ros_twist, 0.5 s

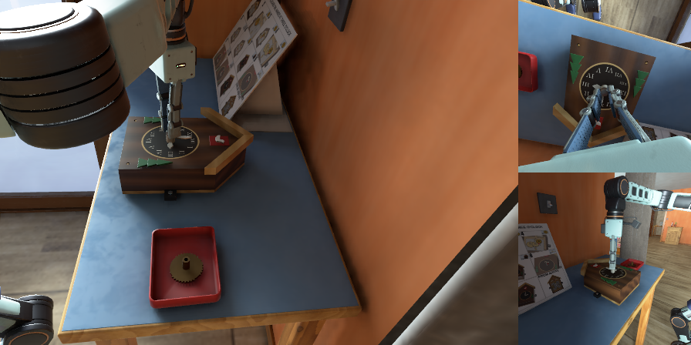R 501 241 108, 0 0 -100, -33 94 0, 16. Camera 426 -377 540, 32 68 -66, 94 -32 13

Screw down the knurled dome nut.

twist: {linear: {x: 0.000, y: 0.000, z: 0.000}, angular: {x: -0.01, y: -0.01, z: -1.74}}
gripper: {position: 0.000}
